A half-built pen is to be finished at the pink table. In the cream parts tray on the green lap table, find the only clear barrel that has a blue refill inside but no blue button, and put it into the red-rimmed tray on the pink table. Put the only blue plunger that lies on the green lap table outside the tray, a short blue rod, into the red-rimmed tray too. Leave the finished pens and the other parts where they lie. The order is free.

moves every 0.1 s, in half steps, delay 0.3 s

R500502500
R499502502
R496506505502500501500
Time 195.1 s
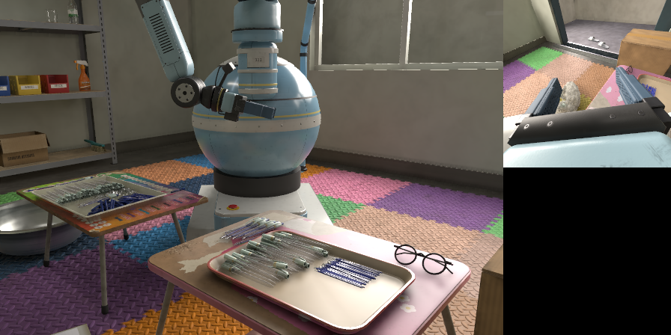C513 R514530524596525487489491401094e426411544

R491510511504500505500e493484510
R487516517507498508500e486484515
R482522524510498510500e483484519
R477528530513498513500e480484523
R469534537517500518500e474482528
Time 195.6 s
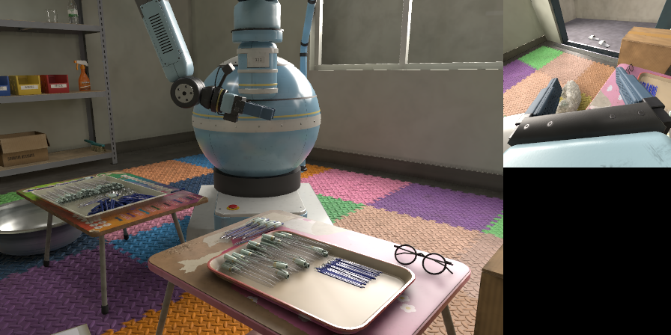C513 R512531525595527487489493401094e424411545

R461538541517500521500e471482531
R455542546517500523500e468482536
R448546548519502527500e466480542
R441550551520504530500e463480545
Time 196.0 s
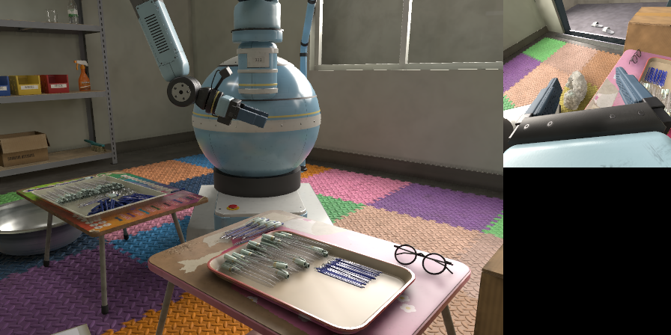C513 R507537532592538492490502401094e419411550

R434550553519506535500e462480549
R427550552518510536500e461480554
R420550549515514539500e461480558
R414548547512516540500e461480561
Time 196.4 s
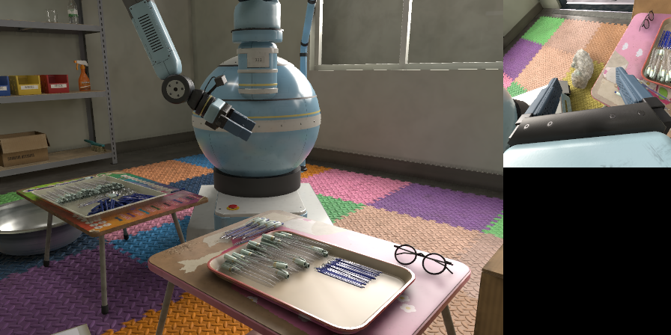C513 R495547542582557496486514402094e410411560

R407544542510520540500e461480564
R402540539506524542500e462480569
R400534532501528541500
R398524525497532540500e466480574
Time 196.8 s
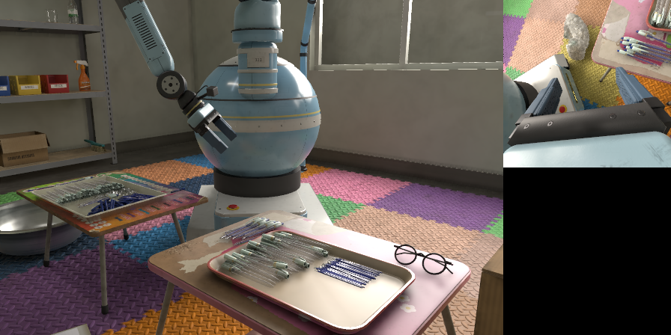C513 R478557553563578496471518406094e401410573

R397516519492536540500e468480574
R401508520489542537500e468484581
R410504529490552530500e466492590
R427500542489562521500e469500597
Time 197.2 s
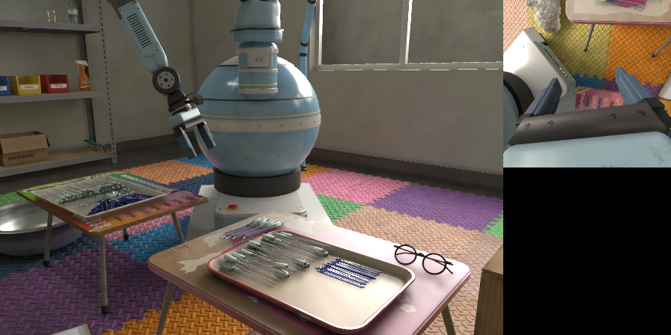C513 R456563559535593485447506415094e393410589

R444500553487568513500e470508598
R458498558488568506500e476512597
R467494556488566503500e480512595
R473490552484566501500e485512592
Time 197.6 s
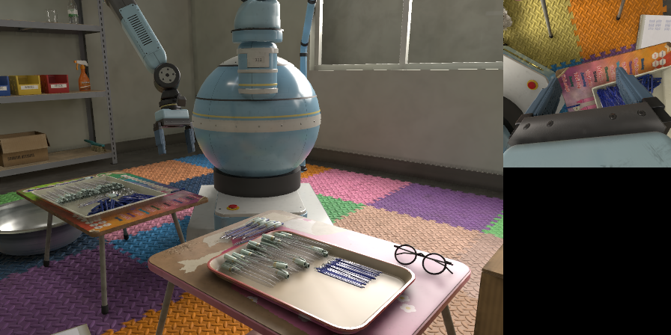C513 R438563566507595469418488444094e385413609

R475488549483564499500e488512589
R478484546481560498500e493510585
R483482542478556499500e496510580
R484482538478552499500e498510574
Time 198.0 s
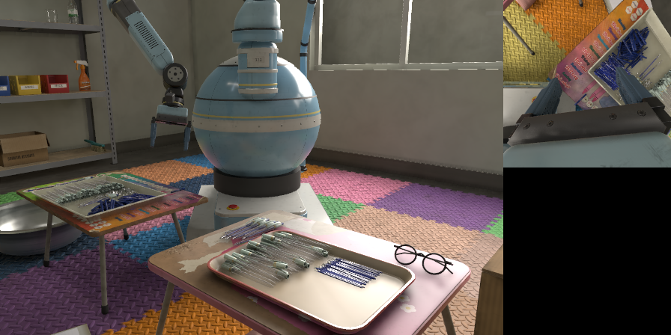C513 R432562577490592462403483484094e382417624

R487480533480548497500e502506570
R488480529480544497500e504504564
R489480527481540498500e505502556
R490482523481534498500e505500549
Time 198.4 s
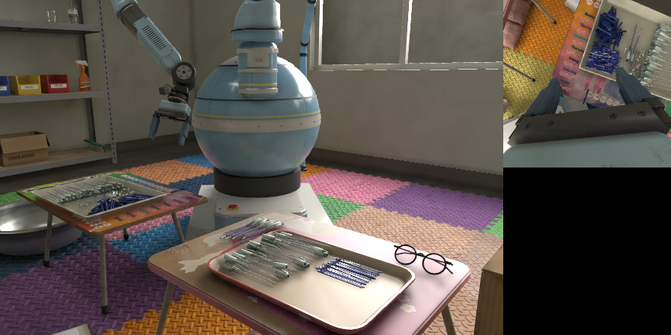C513 R428558586474586456405486528094e381422641

R493484520484528498500e506498542
R495488516487524497500e506496535
R495490514490518500500e505494526
R498494509493512500500e504492518
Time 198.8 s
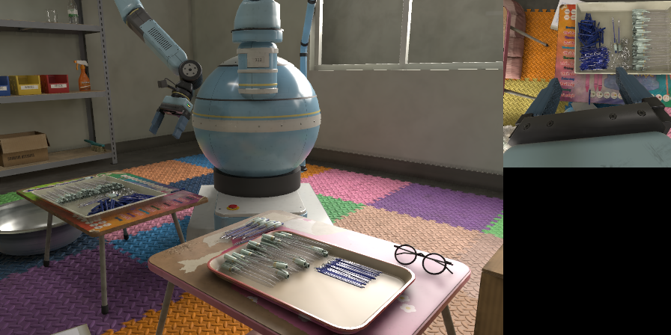C513 R425552592461580453419495559094e382426656

R498498506496506499500e501490511
R499500502
hold
hold
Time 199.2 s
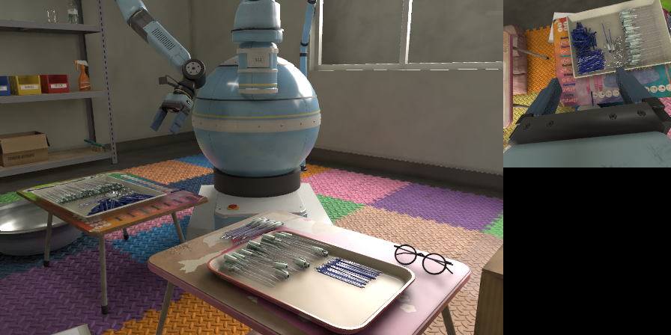C513 R425550594457577453426500568094e383427660

hold
hold
hold
R502504501
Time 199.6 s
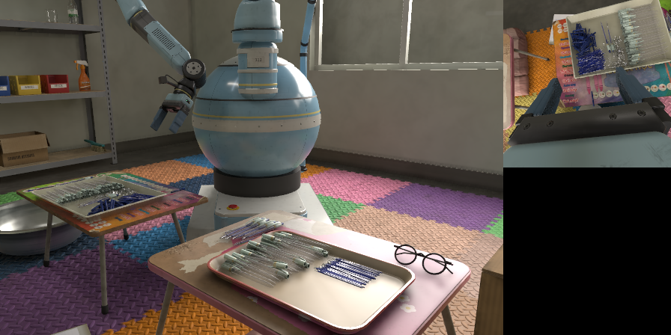C513 R424550595456577453427500568094e383427660

hold
hold
hold
R503518502500502500460
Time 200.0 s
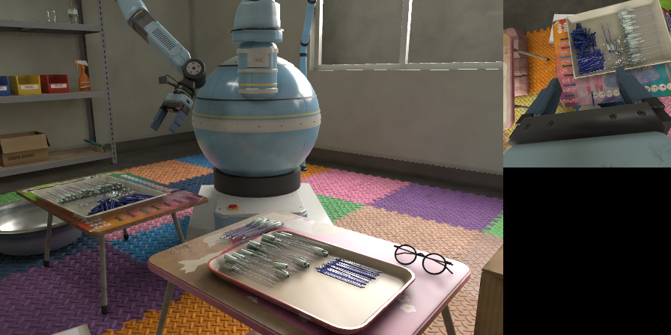C513 R425550595456577453427500568094e383427660

R508538506501502498460
R516568512505500496460
R522592517509500492460
R527606518510502490460e502572481
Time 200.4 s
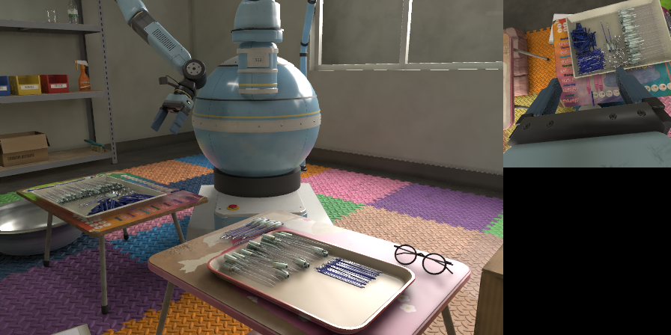C513 R425552595456577453427500569094e383432660

R528608519510502490460e504570478
R527600518510500490463
R522586517509500492500
R514562511
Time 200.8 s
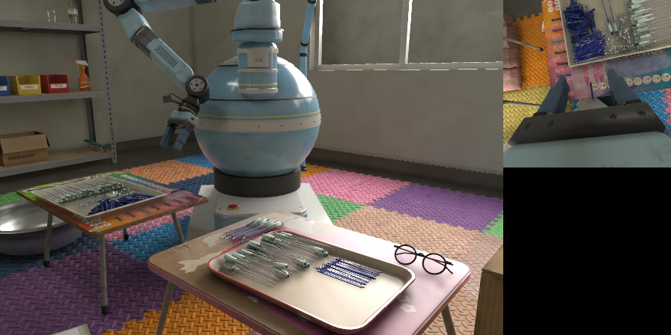C513 R429569598460581458428500569063e383444658

R508538506
R505518504501500498500
hold
hold
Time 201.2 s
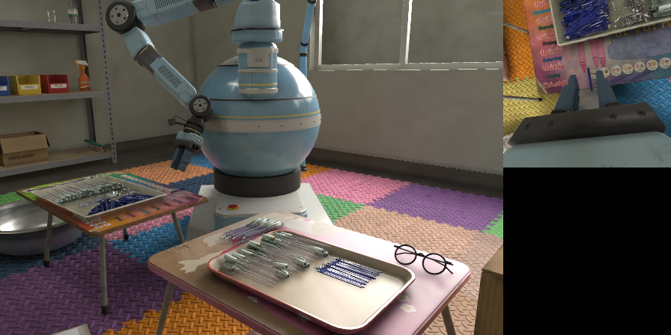C513 R434588601464585462428500569026e386460656

hold
hold
R495512496
R493526492499500502500
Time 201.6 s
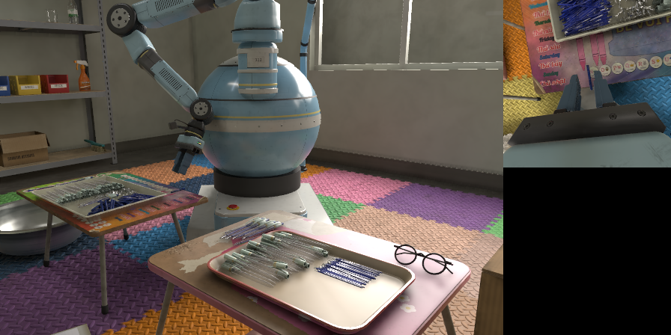C513 R434589601465586463428500569026e386460656

R489544489498500503500
R485554486496498505500
R490550490
R496538495e505516494
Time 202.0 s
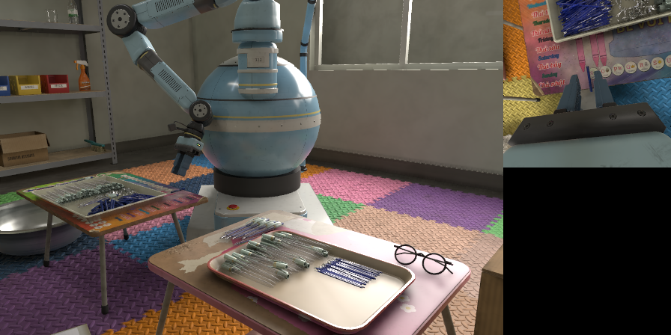C513 R433591601464585462428500569026e386462655

R498528499e502508494
R500520500e500502497
R500512500e498496499
Re497490500
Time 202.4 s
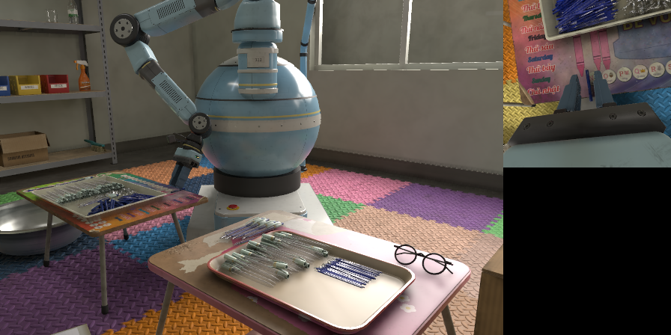C513 R431601598463584461427500569026e389471654

hold
hold
R499502502500500500474
hold
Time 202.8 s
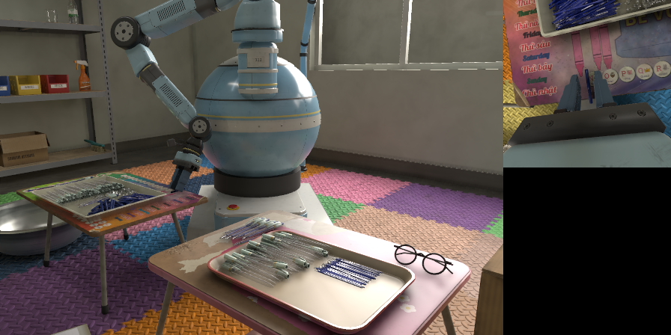C513 R431603598463584461427500568026e389472654

hold
hold
hold
hold
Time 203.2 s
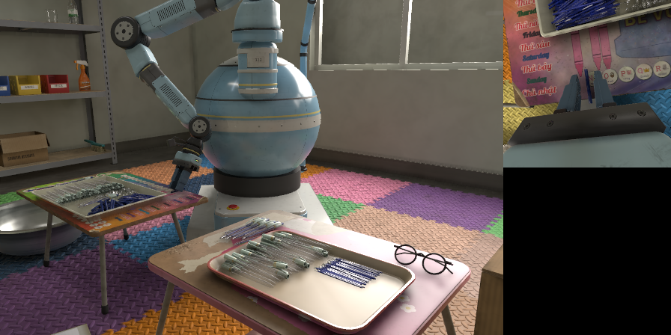C513 R431603599463584461427500568026e389472654

hold
hold
hold
hold
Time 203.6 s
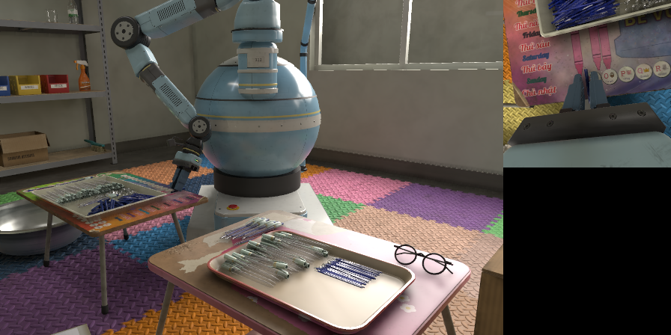C513 R431603599463584461427500568010e389472654

R500496500
R500484500
R500464500
R501438498e482438501
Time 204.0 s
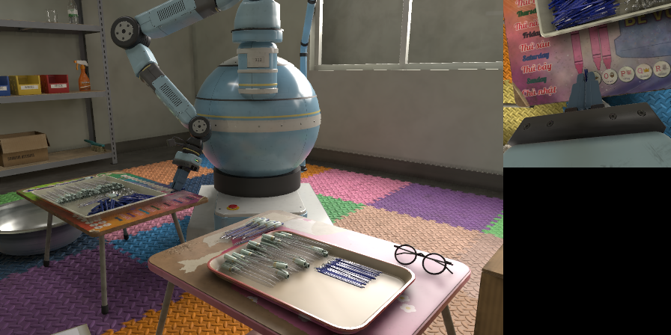C513 R431603599463584461427500568005e389472654

R508418486499496502500e477426490
R517410471499490502500e477422475
R532422449497482500500e479436451
R546446427497474500500
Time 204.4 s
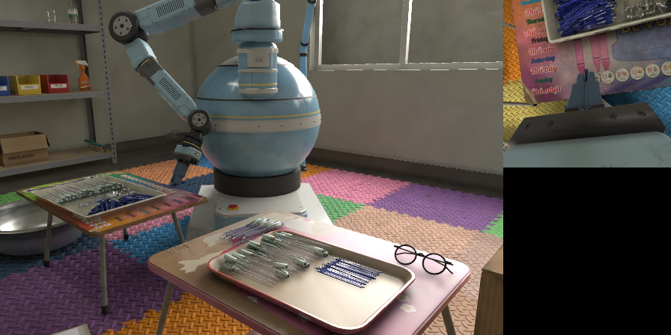C513 R432593598463584461427500568005e386462654

R554470410496470502500
R560490405496468502500
R561500403497468500500
R560504405497470500500e509500389
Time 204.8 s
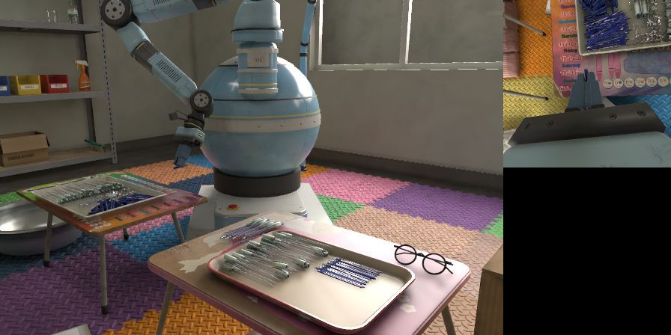C513 R439578586469583454418500557005e383455640

R559502404496472502500
R560502405496474502500
R562502406497476500500
R560502405496478499500
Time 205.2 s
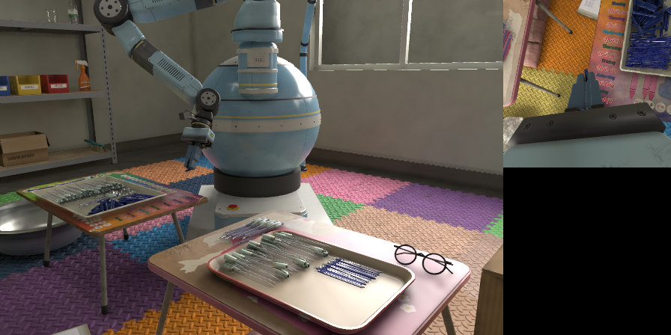C513 R452577565479582446407500537005e386457617

R560502405494480501500
R557502405494480501500e533494407
R559502407494482501500
R559502407496486499500
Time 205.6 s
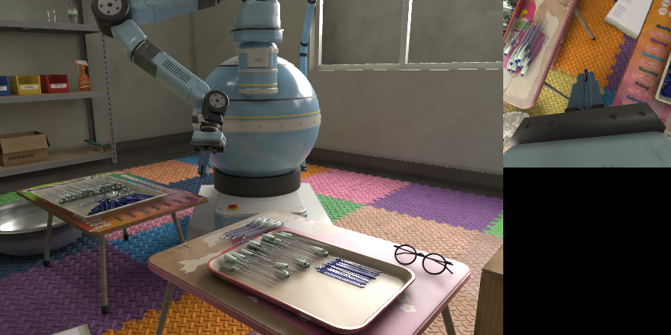C513 R465577545488580441402500520005e391460597

R559502407497488500500
R559502407497488500500
R559502407494488501500
R556500407494490501500e548492428
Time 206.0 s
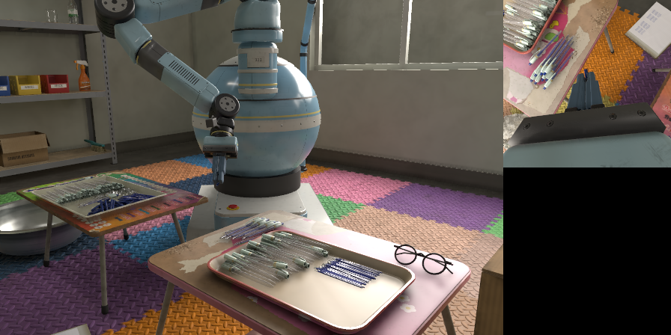C513 R477578524495578438400500508005e400461578

R556500407496492499500e550488428
R557500405496492499500
R559502407496492499500
R558502408496492499500
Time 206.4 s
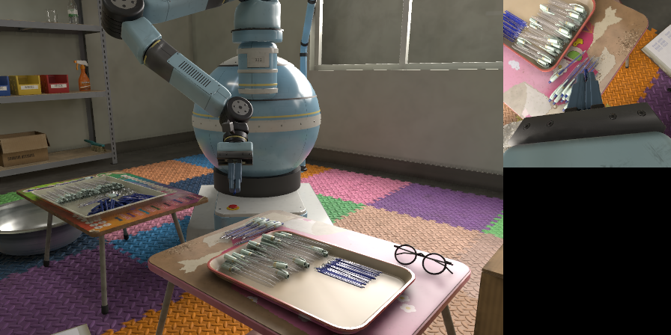C513 R488578507499577436400500501005e408462567

R558502408496494499500
R556502407497494500500
R554502413497494500500
R548500424
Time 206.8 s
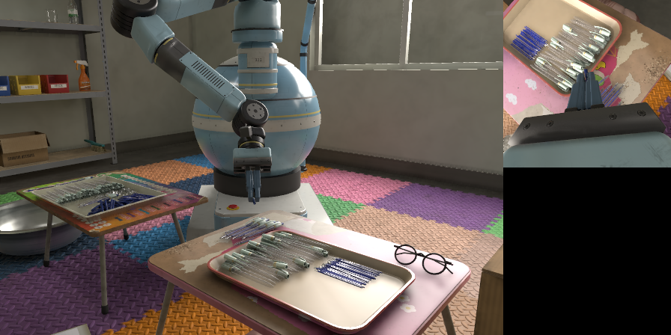C513 R502578484503574433400500495005e423463550

R538500441498496499500
R525500461
R511500479
hold
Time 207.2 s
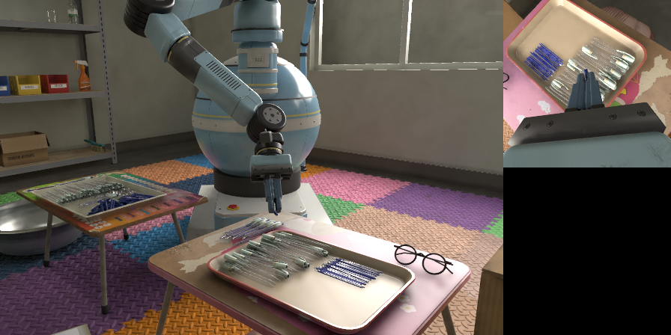C513 R513578466506574432400500492005e435463540

hold
hold
hold
hold
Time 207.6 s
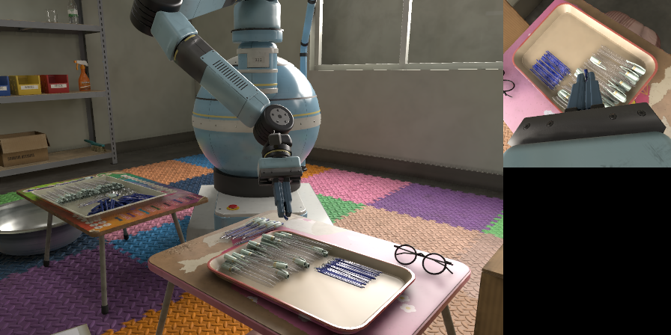C513 R515578462507573432400500490005e437463539

hold
hold
R501506488
R503512472502498501500
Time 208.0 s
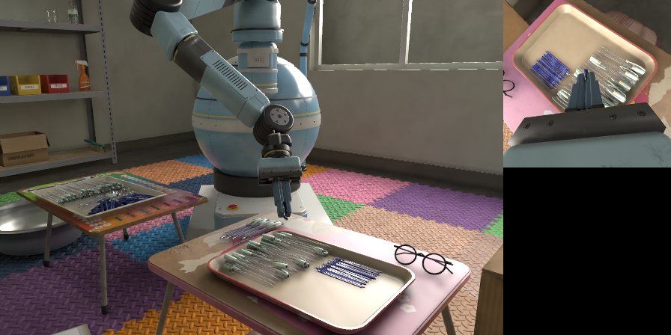C513 R515578462507573432400500490005e437463539

R507522448507496500500
R510528427512496501500
R513534417513494503500
R513538414516494502500
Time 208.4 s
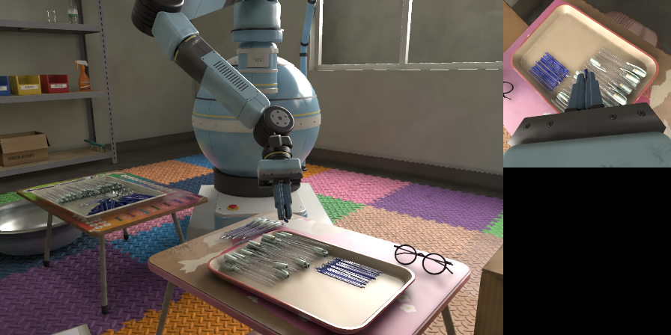C513 R516580458507574433401500489005e441463536

R514540413516494502500
R513542417513494503500
R511548436
R506552459504500501500
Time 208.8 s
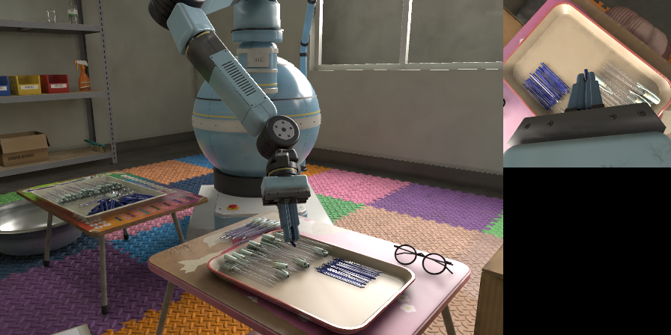C513 R518587440509581442401500485005e462460525

R502548481502500501500
R500536493
R497528500
R497518500
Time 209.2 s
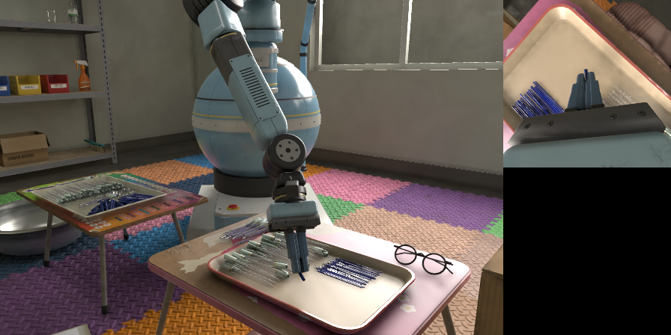C513 R520597428509584447401500483005e481465521

R500512500
hold
hold
hold
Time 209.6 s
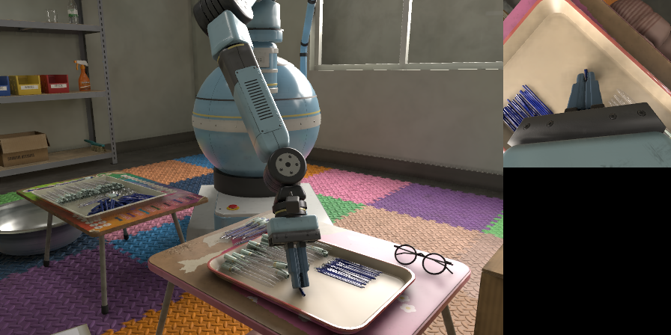C513 R520602428509584446401500483005e482469521

R500502500
hold
hold
hold
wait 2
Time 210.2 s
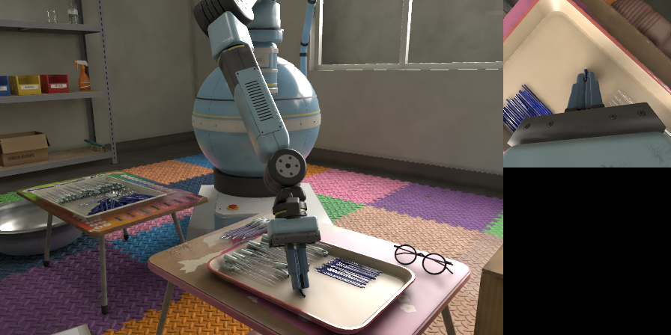C513 R520602428509584446401500483005e482469521

hold
hold
R500500500500500500521
hold
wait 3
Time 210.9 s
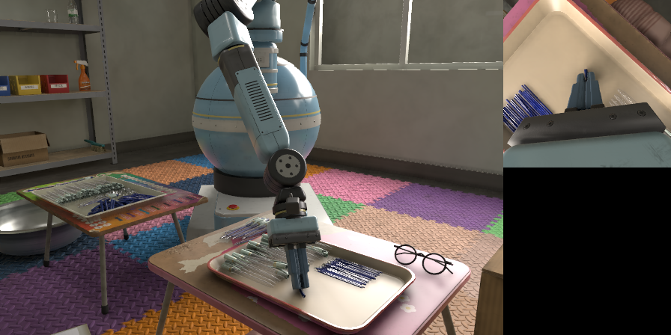C513 R520602428509584446401500483005e482469521

hold
hold
R499494502
R498482503
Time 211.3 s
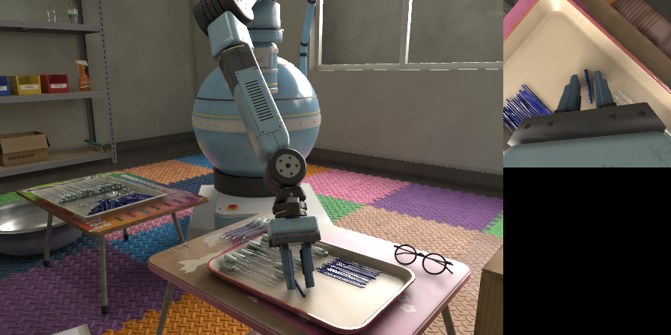C513 R520602428509584446401500483026e482469521

R491456508500502500500
R481428518
R467412530498502499500
R452416546498504499500
R438434561500506500500
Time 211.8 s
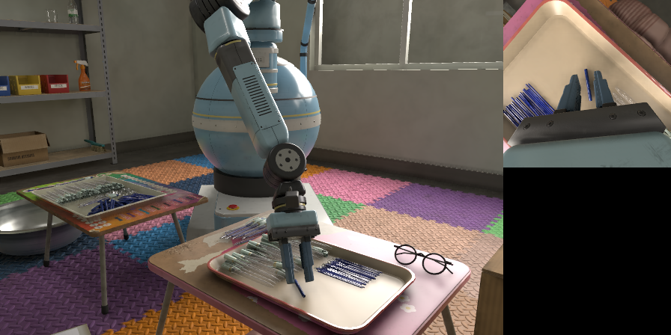C513 R519598429509584446401500484026e478465521

R428456571500506500500
R420478578498506499500
R419492579498508499500
R418498581498508499500
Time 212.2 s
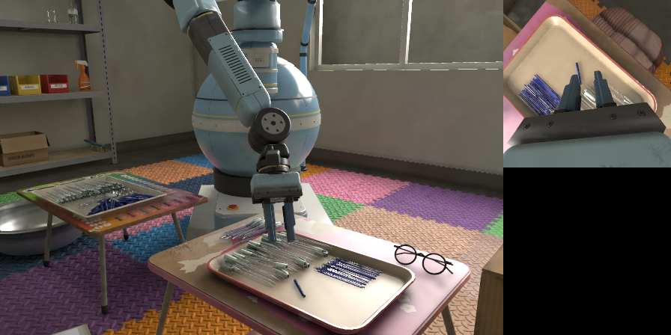C513 R510580438507583445401500487026e457450524

R418500581498508499500
R416500580497508500500
R419502579497510500500
R416502580497510500500
